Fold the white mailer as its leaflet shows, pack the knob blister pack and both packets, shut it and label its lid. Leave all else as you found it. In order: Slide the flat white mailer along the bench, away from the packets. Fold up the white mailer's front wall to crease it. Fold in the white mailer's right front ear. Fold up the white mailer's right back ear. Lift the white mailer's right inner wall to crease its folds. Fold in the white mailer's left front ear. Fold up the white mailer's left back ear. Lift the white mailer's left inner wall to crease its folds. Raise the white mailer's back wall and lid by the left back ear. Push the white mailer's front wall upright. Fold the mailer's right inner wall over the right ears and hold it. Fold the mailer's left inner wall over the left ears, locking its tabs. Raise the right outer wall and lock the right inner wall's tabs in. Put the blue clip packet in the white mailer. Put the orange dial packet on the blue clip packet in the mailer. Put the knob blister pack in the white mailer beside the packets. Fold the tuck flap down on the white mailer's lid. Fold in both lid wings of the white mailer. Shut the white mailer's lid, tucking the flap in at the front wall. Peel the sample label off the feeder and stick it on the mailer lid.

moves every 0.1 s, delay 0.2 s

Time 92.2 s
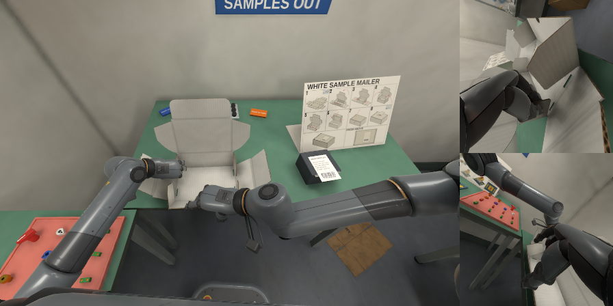C550 R483629306464593512412462529056t517497623i528595625m506544575r487540567e606568289 L449651354498580560400500497000t516464623i524449625m506449624r487450621e405614240 E503550

hold
R500502500
hold
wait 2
Re501504498
Re503513492
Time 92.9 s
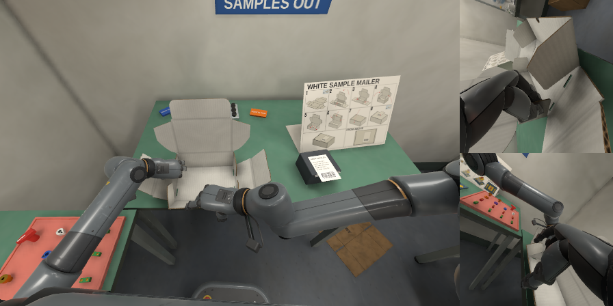C550 R483629306464593512412462529056t517497623i528595625m506544575r487540567e606568289 L449651354498580560400500497000t517464623i524449625m506449624r487450621e405614240 E503550

R500500499e504521487
Re503525484
Re503526482
Re501527481
Re499528480
